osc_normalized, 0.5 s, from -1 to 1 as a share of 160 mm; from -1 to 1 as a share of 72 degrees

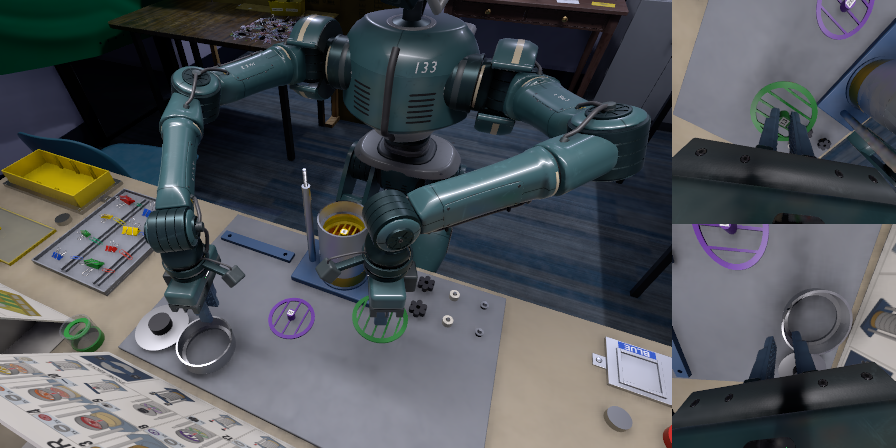R 604 -176 72, 0 0 -100, 95 31 0, 23. L 522 125 131, 0 0 -100, -92 -40 0, 14. Base. Camera 859 208 672, -64 -30 -70, -41 91 -2

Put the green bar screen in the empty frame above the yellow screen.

[0.000, 0.000, 0.000, 0.000, 0.000, 0.000, 0.57, -0.289, -0.396, 0.441, 0.000, 0.000, 0.000, 1.00, 0.000, 0.000, 0.000]
